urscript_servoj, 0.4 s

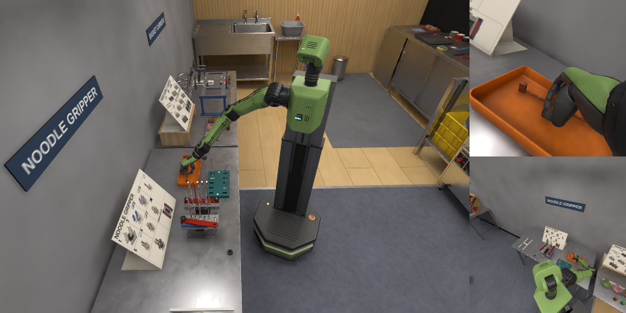R joints -24 54 63 -13 94, 321 -651 788, 27 -4 -96, 54 -82 18, 0, tips 18 37 107, 19 53 108, 7 45 63, -10 43 57. Torso joints 787. Base. Camera 1303 133 1973, -70 -31 -65, -39 92 -2
servoj([-0.4103, 0.9344, 1.1005, -0.2345, 1.6346])
rq_move(255)
set_thumb([0.018, 0.037, 0.107])
set_index([0.019, 0.053, 0.108])
set_middle([0.007, 0.045, 0.063])
set_ring([-0.010, 0.043, 0.057])
set_torso([0.787])
set_base([0.000, 0.000, 0.0000])

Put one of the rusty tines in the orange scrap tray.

servoj([-0.3857, 0.9170, 1.0707, -0.2172, 1.6091])
set_thumb([0.018, 0.038, 0.107])
set_base([0.000, 0.000, -0.0003])
